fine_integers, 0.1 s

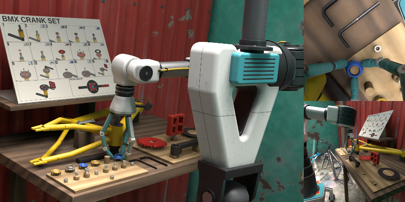R 482 -12 24, 0 -1 -100, -54 84 0, 30, tips 0 -21 200, 19 11 200, -19 11 200. Base. Camera -675 800 531, 76 -61 -22, -60 -79 11
48240,-1249,2423,8805,-30107,75,3025,0,-2113,20028,1872,1091,20024,-1877,1103,20003,0,0,0

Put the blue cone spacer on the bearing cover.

48207,-1214,2417,8807,-30103,68,1539,0,-1623,19923,1483,799,19927,-1389,707,19891,2,6,1
